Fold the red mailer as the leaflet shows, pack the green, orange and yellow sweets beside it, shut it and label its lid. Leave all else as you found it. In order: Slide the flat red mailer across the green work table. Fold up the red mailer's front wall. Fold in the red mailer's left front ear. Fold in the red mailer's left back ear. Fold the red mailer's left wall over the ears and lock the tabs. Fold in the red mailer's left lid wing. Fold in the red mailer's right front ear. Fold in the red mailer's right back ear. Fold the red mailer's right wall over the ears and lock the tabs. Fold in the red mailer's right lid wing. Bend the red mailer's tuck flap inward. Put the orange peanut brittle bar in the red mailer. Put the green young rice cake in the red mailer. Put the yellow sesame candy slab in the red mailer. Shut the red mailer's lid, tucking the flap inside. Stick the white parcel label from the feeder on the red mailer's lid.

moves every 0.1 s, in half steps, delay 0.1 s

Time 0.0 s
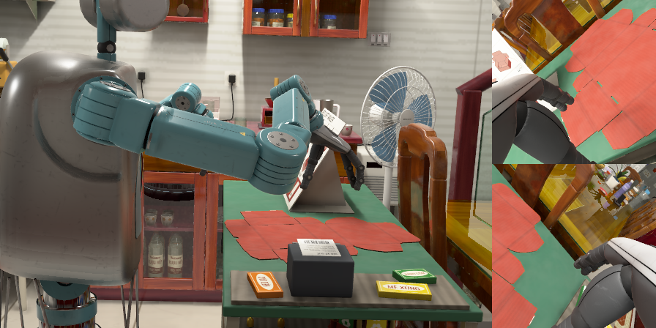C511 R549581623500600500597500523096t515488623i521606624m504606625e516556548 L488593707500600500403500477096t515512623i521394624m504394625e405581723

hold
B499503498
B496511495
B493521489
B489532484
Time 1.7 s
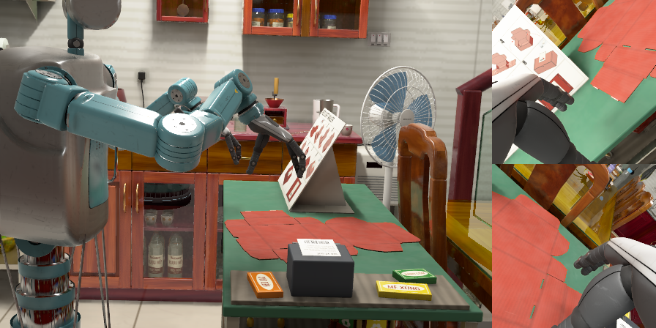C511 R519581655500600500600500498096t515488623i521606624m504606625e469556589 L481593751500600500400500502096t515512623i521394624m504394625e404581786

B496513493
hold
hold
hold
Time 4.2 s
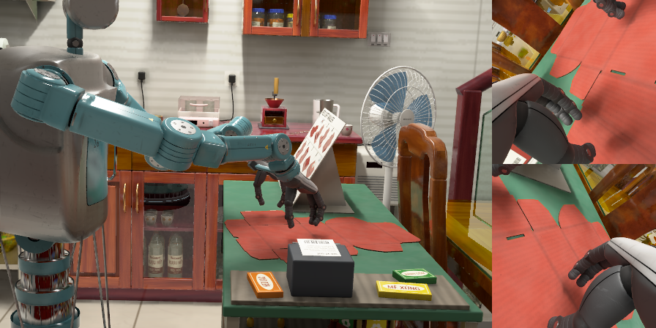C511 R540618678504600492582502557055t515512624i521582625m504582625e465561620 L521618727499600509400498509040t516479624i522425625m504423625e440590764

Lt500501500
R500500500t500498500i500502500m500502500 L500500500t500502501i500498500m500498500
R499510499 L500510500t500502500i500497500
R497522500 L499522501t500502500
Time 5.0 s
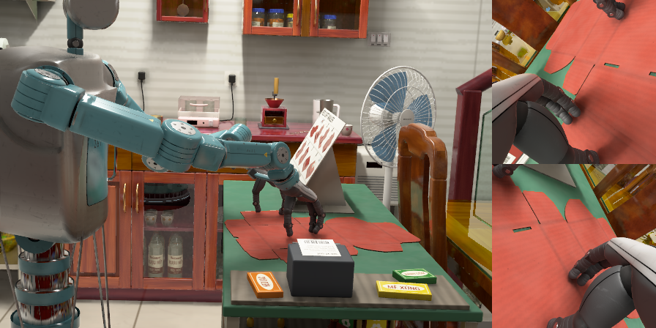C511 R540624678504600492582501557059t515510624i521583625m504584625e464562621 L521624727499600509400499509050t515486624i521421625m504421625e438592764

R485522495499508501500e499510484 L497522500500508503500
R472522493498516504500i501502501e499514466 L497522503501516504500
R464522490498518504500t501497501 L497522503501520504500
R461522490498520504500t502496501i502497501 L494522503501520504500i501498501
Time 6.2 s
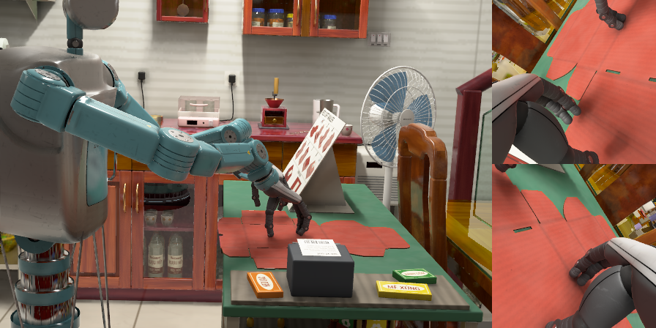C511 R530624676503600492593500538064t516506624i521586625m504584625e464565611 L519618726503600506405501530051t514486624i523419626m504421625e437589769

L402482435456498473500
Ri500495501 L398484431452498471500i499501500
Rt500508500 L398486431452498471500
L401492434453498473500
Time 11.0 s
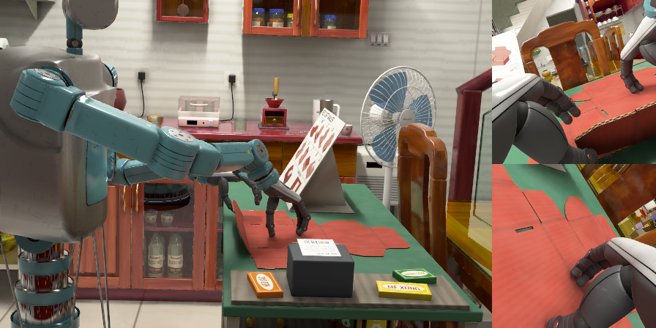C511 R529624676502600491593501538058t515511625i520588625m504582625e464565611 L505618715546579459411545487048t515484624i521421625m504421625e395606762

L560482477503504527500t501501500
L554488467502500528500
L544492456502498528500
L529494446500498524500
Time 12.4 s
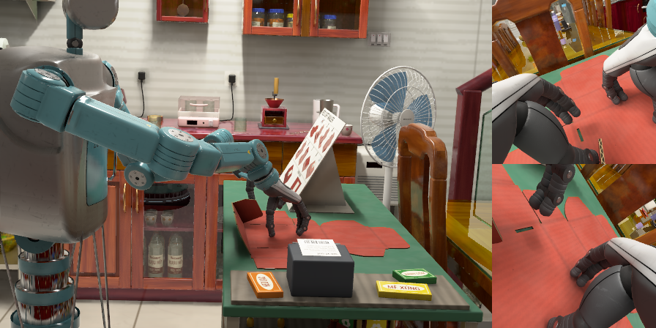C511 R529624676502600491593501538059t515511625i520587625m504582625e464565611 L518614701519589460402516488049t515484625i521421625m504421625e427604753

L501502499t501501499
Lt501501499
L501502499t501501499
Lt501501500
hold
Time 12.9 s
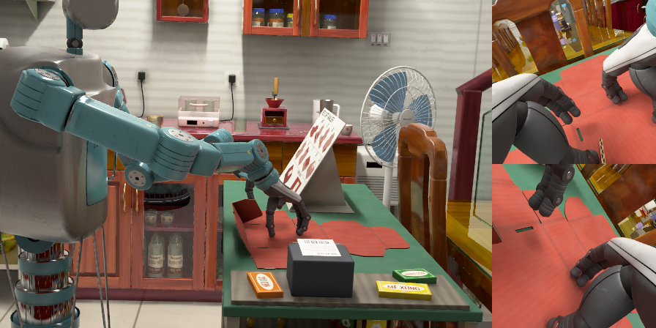C511 R529624676502600491593501538059t515511625i520587625m504582625e464565611 L518614701519589460402516488050t515485624i521421625m504421625e427604753

R496516496t500499500m500501501 L496498520503508500500
R496512496t500498500i501498501m500503501 L488492546508518500500
R482510495t500496500m500504501 L488474552513518505500t500501501
R459510494500502500500i501499501m500504500 L491452538512512508500e529464544
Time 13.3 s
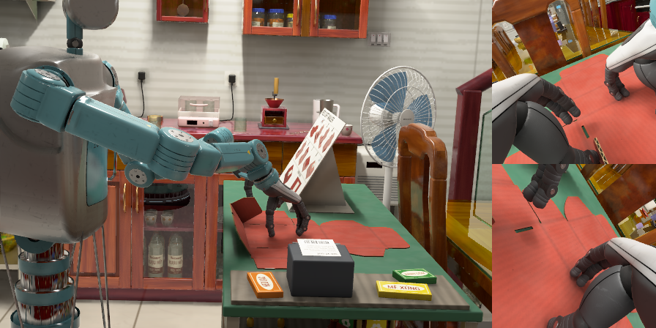C511 R529624676502600491593501538060t515511625i520588625m504583625e464566610 L516613707516591462401516497050t516486624i521421625m504421625e427600761

R444512495m500503500 L498442524512508510500t499500500
R441512495500502503500t501497500i500496500m500503500e494510470 L505442520514506515500
R442512496i500496500m500501500 L525454512513504518500
R442510496498502504500 L548468502513502518500
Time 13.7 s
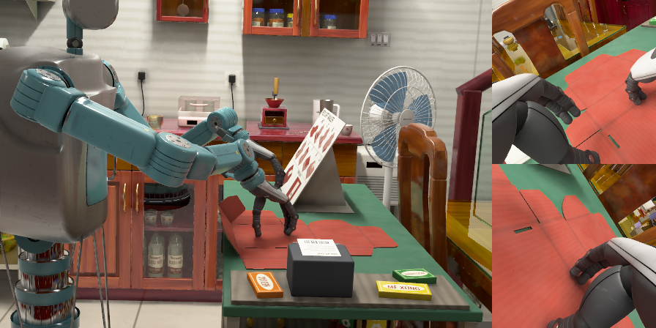C511 R518624675503600492593500537065t514508625i521589625m504587625e463567603 L516601713506595470400507503050t515486624i521421625m504421625e439592764

R441510495498504504500t501501500i500498500m500499500 L560480494513502518500
R442510493t501507500i500495501m500497500 L564488490513502518500
R453502497500498500500t501513499i500492500m500496499 L570494493511500512500
R472488499506492497500t501515499i500490500m500494499 L577500497507496505500
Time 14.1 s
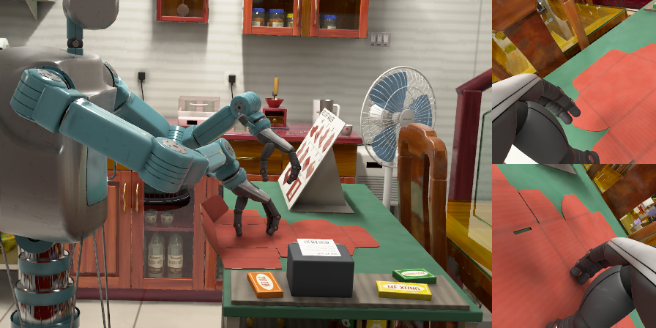C511 R508624675502600492594500535065t515507625i521589625m504587625e462570599 L526597712494597478400495505050t515486624i521421625m504421625e451584758

R470486497509492498500t500510499i500490499m500497499 L578508502504496502500
R455492495509496498500t499490500i501504500m500503501e489506467 L578514502504496502500
R442502493510500499500e484512468 L574524500
R441504492508500500500 L569536499
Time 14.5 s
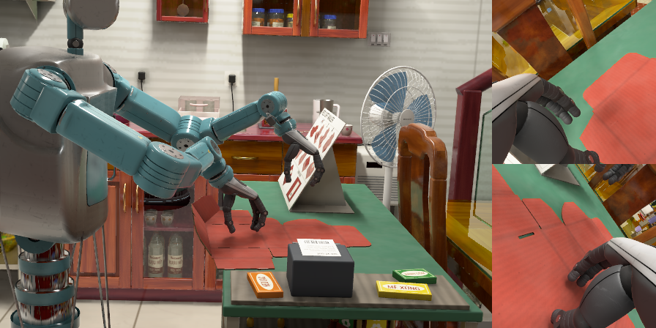C511 R500622674505600497592496539047t516519624i521579625m504583625e460571593 L543598712490598482401490503050t515486624i521421625m504421625e461575749

R458504495506500500500 L548532499
hold
R497500500 L504504502
hold
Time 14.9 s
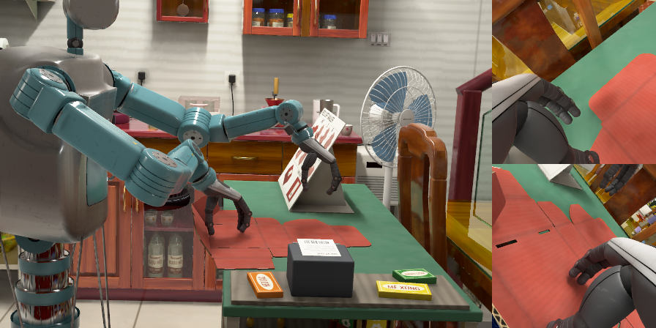C511 R492623673505600502592494539064t515507624i522586625m504586626e457574589 L553604712490598483400490502050t515486624i521421625m504421625e466569743

R500500500
R497502500503498492500 L496502501501496499500
R494504500509496481500 L491502505501494499500
R493504498512494472500 L487502507500494500500
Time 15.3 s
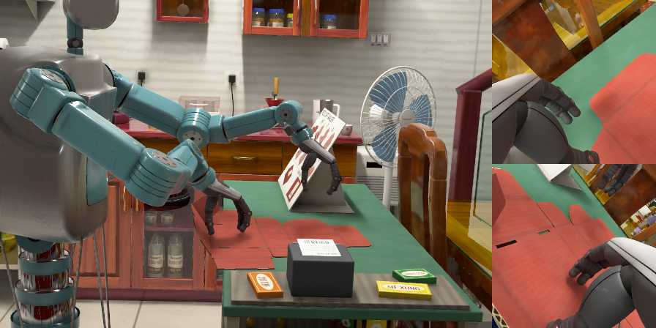C511 R491623673507600503592492539064t515507624i522586625m504586626e456574589 L552604712491598483400491501050t515486624i521421625m504421625e465570743

R493504498515492469500 L487502507500494500500
R492508497515492469500 L488504508500494500500
R492510497514494471500e468526475 L488502508500494500500
R493506498509496478500t500502501 L488502505
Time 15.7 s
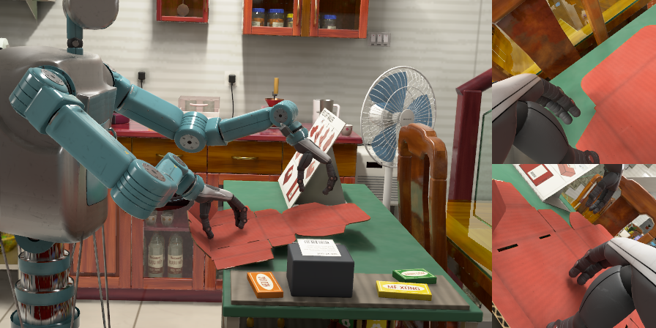C511 R491623673527595514586469542065t515506624i522586625m504586626e450579583 L550604714492598483400492496050t515486624i521421625m504421625e463573746

L491500502500498500500
L482498501
Rt501501500 L465496497
R504504499495500510500 L463494496
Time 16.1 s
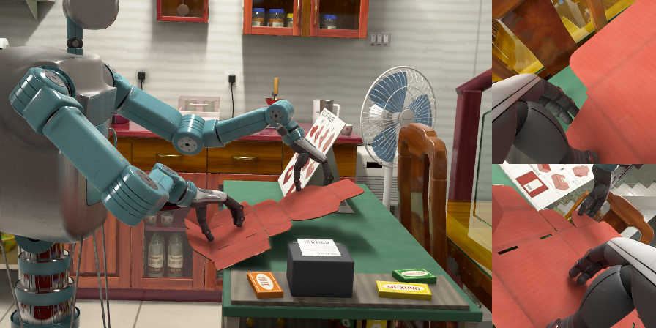C511 R490623673536591518581460542064t514507625i522586625m504586626e448582581 L546604714493598483401492494050t515486624i521421625m504421625e460577749

R506504497488500525500 L476490498499502501500
R510502496483500535500t501501500m500501500 L483490499499504501500
R510502496480500537500 L485490498500504500500
R509502495480500537500 L485488498501504501500i500502500
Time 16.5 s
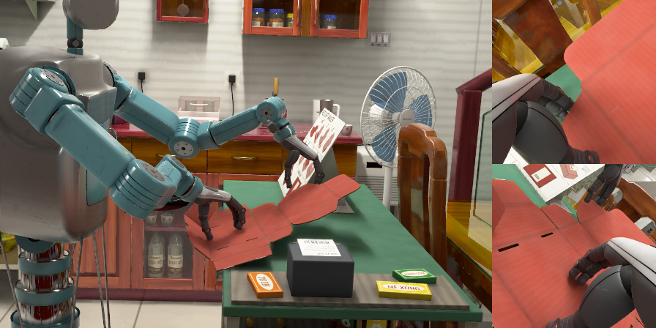C511 R490623673519598510587479545063t515508625i522586625m505585625e454575584 L540602714493598482400492496051t515486624i521419625m504421625e458579751

R510504496481502539500e536460530 L486486499501504501500i500503500
R507514496485502531500t500499500 L486486499500504500500
R504524496491500519500m499502501 L484486501500504500500
R500524494494500511500m499503501 L465472500499504496500
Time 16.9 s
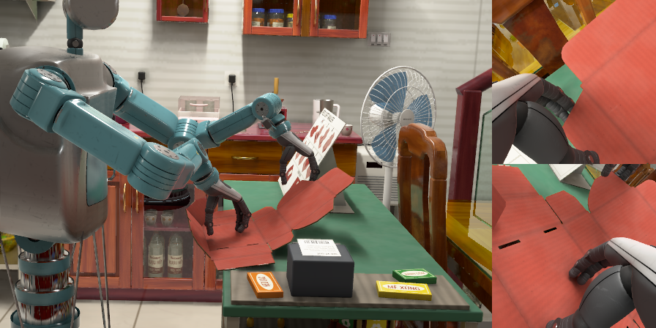C511 R491623672499600499589501546063t515508625i522586625m505585625e459570588 L537600714492598483400491498051t515486624i521420625m504421625e457579752

R500520494i499500500m499503501 L438454497499506493500
L418450497500506492500
L408458495499506493500i500503500
Rm499504501 L405468492499506496500i500504500e467514535
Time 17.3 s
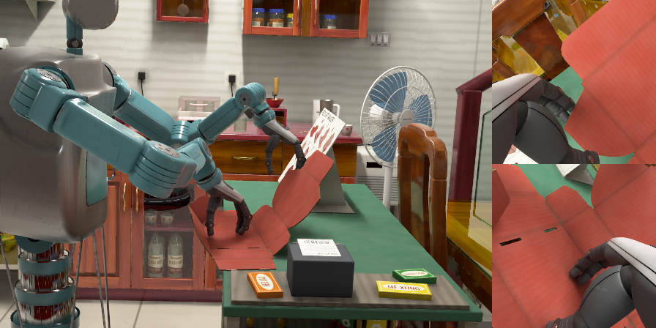C511 R491624672497600499588504546063t515507625i521586625m504585625e459570589 L523590713497598483400498502051t515486624i521419625m504421625e451583760

L404476490500508500500
L401486490501508504500i500505500e474500537
Rm499505502 L401496490501508507500e477484554
L404510490501510510500e476470566
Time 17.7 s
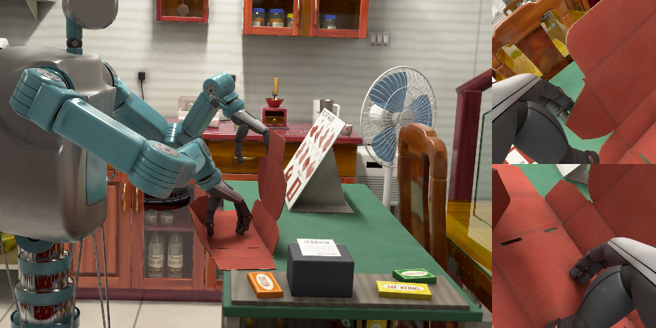C511 R491624672497600499588504547064t515507625i521586625m504585625e459569589 L502585711497599483400499507050t515486624i521421626m504421625e445583769

R499520493i500500501 L408522492501510510500e473464565
L463514499500504506500e487468545
Rm499505502 L539494510499496499500
Rm499505501 L589490516499492496500i500501499
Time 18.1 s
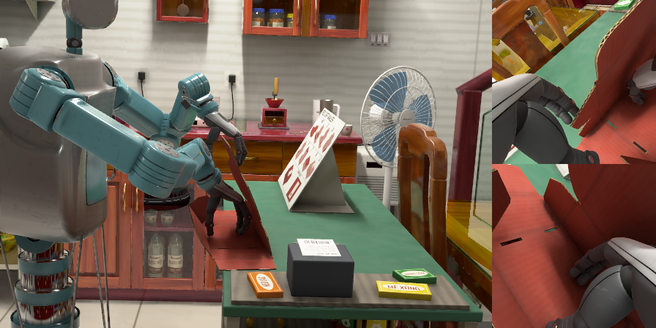C511 R491624672497600499588503546064t515507625i521587626m504586625e459570589 L488588710493598484401495512050t515486624i521422626m504421625e441578777

L601500518497492494500
R500522494495502507500m499506501 L600516520500494494500
L595528521500494494500i499499500
L591542522e508514479
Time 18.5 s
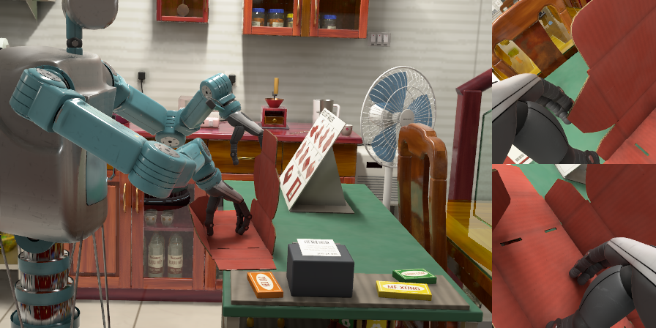C511 R491624672497600499589503546064t515507625i521586626m504586625e459570589 L509588714497599483400498506049t515486624i521423625m504421625e446576774

L584552526
L562558544i500499501
Ri500499500 L536558565
Rm499507501 L515544557
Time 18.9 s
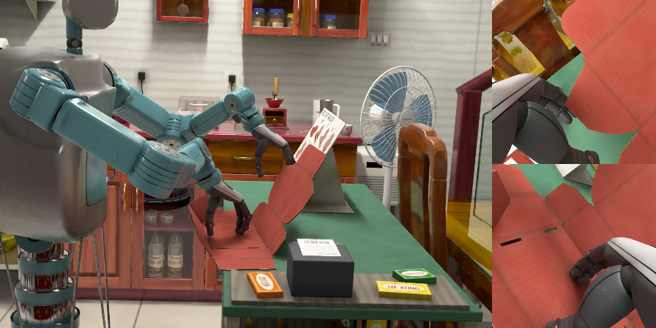C511 R491624672497600499589503546064t515507625i521586626m504586625e459570589 L523599722498598483400499505050t515486624i521421625m504421625e445578774

L506520527
hold
hold
Ri500499500 L483532499492498500500
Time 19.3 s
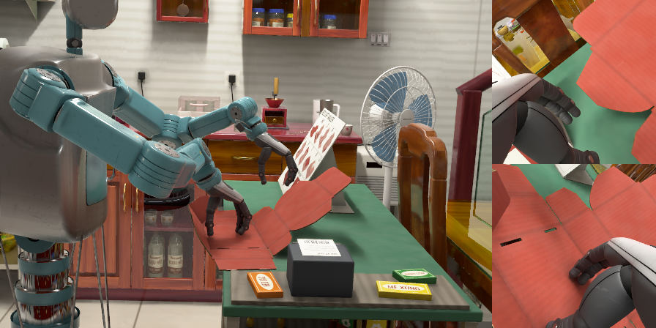C511 R491624672497600499589503546064t515507625i521586626m504586625e459570589 L524603728499598483400500505050t515486624i521421626m504421625e443578775

Rm499508502 L462564500482498501500
L452576501477498502500
L455572498477496502500
L465560483483498502500
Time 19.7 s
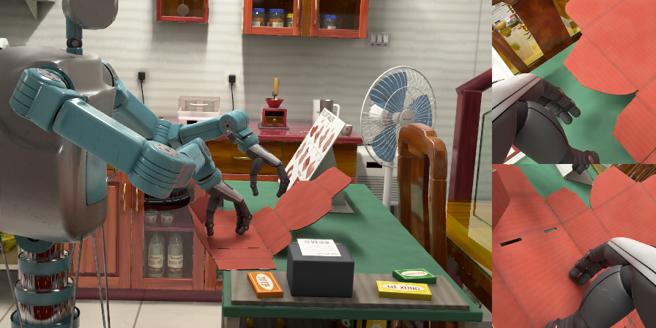C511 R491624672497600499589503546064t515507625i521586625m504586625e459570589 L517613727499596472400500504050t515486624i521421626m504421625e433583779

L476544468487500504500
Rm500509502 L491522454493500504500
L499502452497502506500
L489480464500504508500
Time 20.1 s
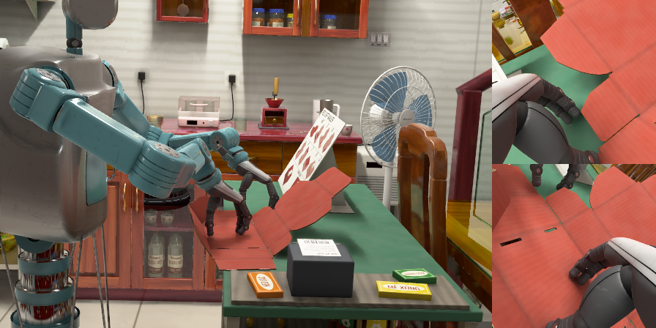C511 R491624672497600499589503546064t515507625i521586625m504586625e459570589 L511622719497593463400498503050t515486624i521421626m504421625e428589776

L471466480501504513500
L464462484501506516500
L464466473501506516500i501501499
Rm499510502 L473472459500506511500
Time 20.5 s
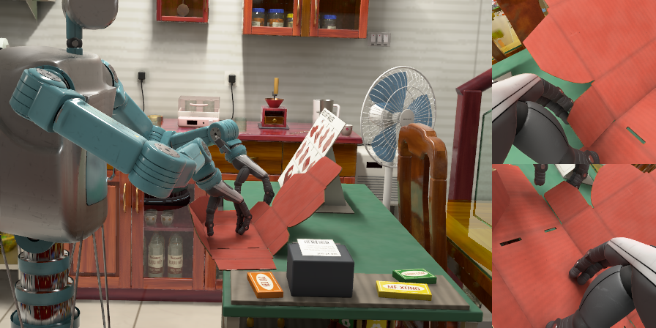C511 R491624672497600498589503546064t515507625i521586625m504586625e459570589 L505615715487592463401489506051t515486624i520420626m504421625e431587777

L481478447500504508500
L494488443
L504498445500502503500
L506502465
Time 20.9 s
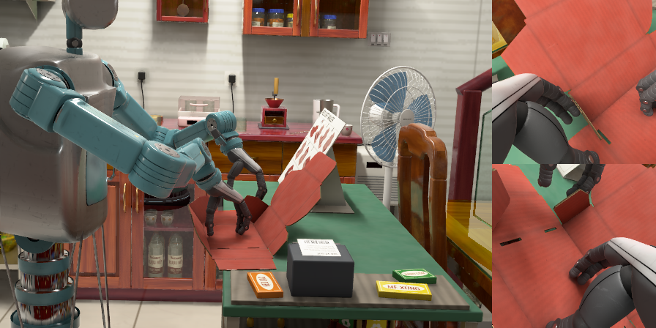C511 R491624672497600499589503546064t515507625i521586625m504586625e459570589 L501611704482591464402484508050t515486624i521421625m504421625e437589770

L505500485
Rm499511502 Li500500501
L503502500
hold
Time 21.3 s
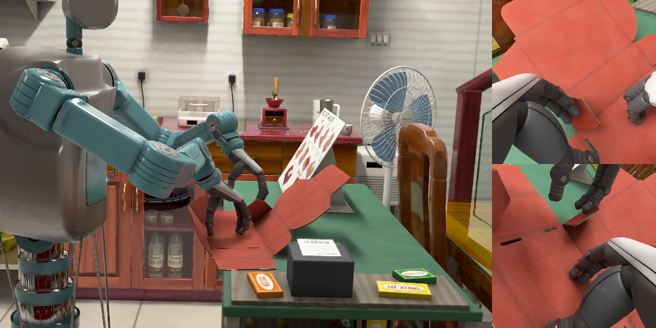C511 R491624672497600499589503546064t515507625i521586625m504586625e459570589 L502611700482591464402484509050t515486624i521421625m504421625e438589769

hold
hold
L504504502i500499500
hold
Ri499499500m499512502
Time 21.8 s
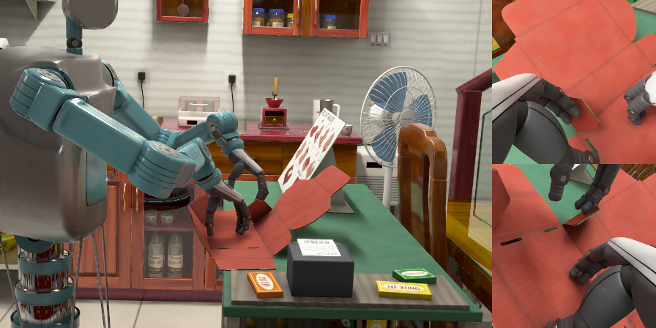C511 R491624672497600499589503546064t515507625i521587625m504586625e459570589 L502611701482591464402484509050t515486624i521421626m504421625e438589769

hold
hold
L469490528496494490500t500505501i500493500m500494500
L438480554492488477500t500511500i500485499m500489500
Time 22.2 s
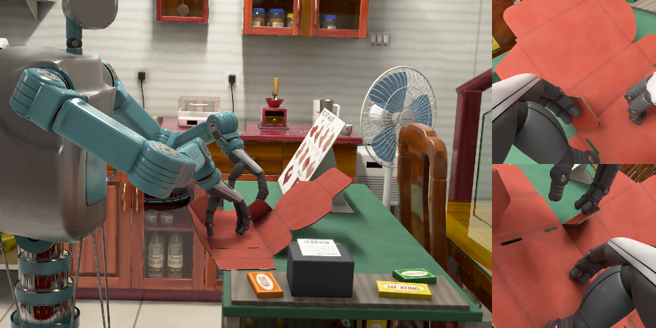C511 R491624672497600499589503546064t515507625i521586625m504586625e459570589 L500610703485591462401487507052t515487624i521420626m504420625e435589772

L431480567490484471500t500516500i500479499m500484500
L445484564488480470500t500518500i500482500m500483500
Ri500498500 L465492562489474467500t500517499i500487499m500483500
L478498561487470466500
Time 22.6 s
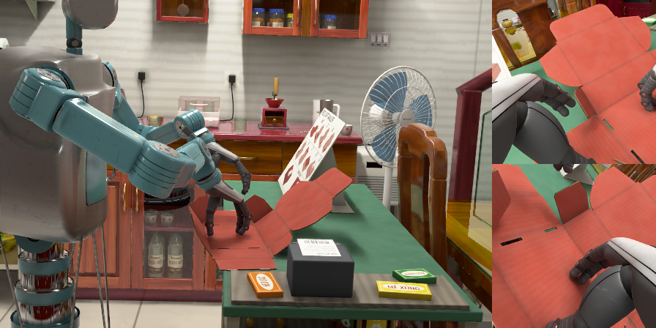C511 R491624672497600498589503546065t515507625i520587625m504586625e459570589 L489606715509589456400507495089t515505625i521398625m504402626e415587785

L486504562487468466500
L488508560489468467500
Ri501498500 L481516559489466467500
L475528556490468468500
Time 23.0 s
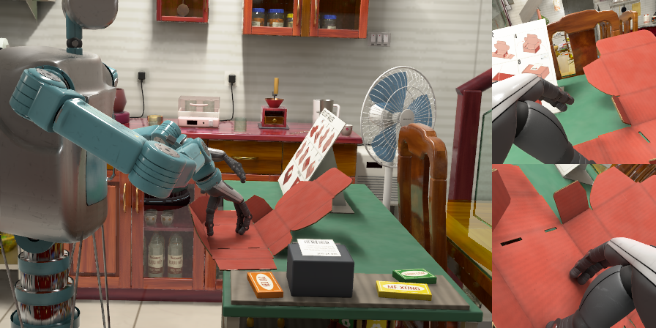C511 R491624672497600498589503546064t515507625i521586625m504586625e459570589 L486606729545577454411533468096t515512623i521394624m504394626e382589783

L474548554494480481500
L478564550499492493500
Ri500500499 L483572543
L484570536
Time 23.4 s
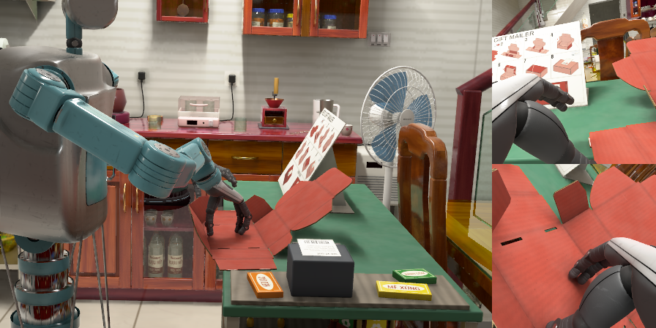C511 R491624672497600498589503546064t515507625i521585625m504587625e459570589 L481618740556571457418540459096t515512623i521394624m504394626e365590773

Ri500501500 L491546522
hold
Ri500501501
hold
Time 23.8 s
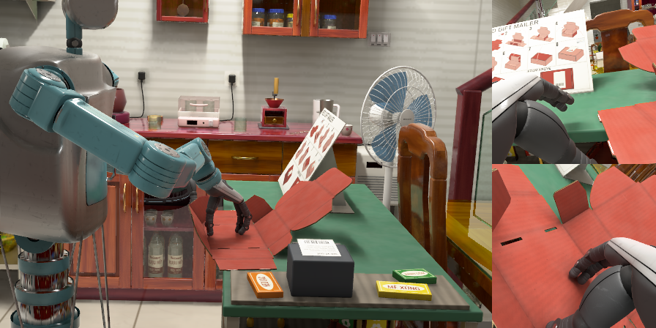C511 R491624672497600498589503546064t515507625i521586625m504587625e459570589 L479623742556571457418540459096t515512623i521394624m504394626e363590772

hold
hold
L504500499
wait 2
Ri500501500
hold
Ri499501500
L509502495499500499500
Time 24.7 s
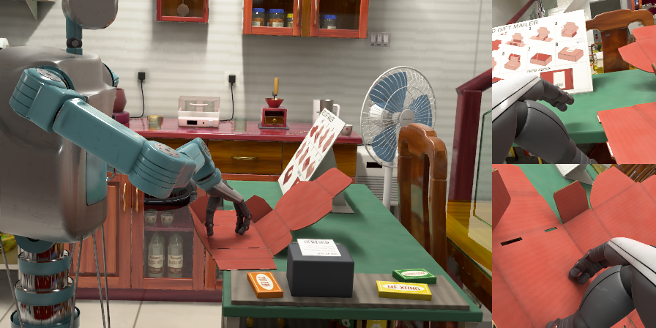C511 R491624672497600498589503546064t515507625i521586625m504587625e459570589 L479623742556571457418540459096t515512623i521394624m504394626e364590772

L519506485497500497500
L526510478494502497500
Ri500501500m499510502 L529512476493502495500
L526494481492504497500
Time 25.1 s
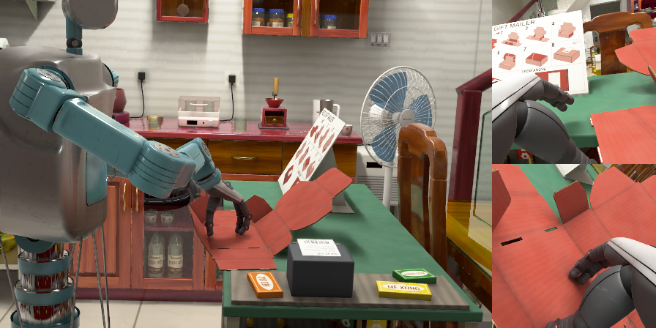C511 R491624672497600498589503546064t515507625i521586625m504587625e459570589 L483624739557568455419541459096t515512623i521394624m504394626e366593770

L519462491487506504500
L520436489478506512500t504499501e544462574
Rm501508502 L526432481469506523500e566452586
Rm501507502 L534438466465506530500t506498501e583458573
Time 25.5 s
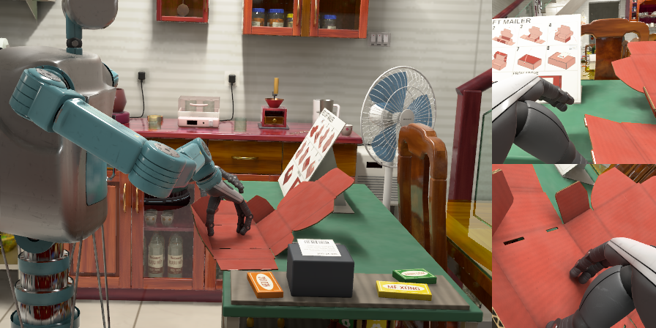C511 R491624672497600498589503546066t515507625i521587625m503589625e459570589 L487615736552565444415532458096t512514622i521394624m504394626e373591778

Rm501506502 L540446452466504531500
Ri500499500m501505502 L541454441475502526500t504497501
L541462432482502519500t503497501
Rm502504503 L541470427488500511500
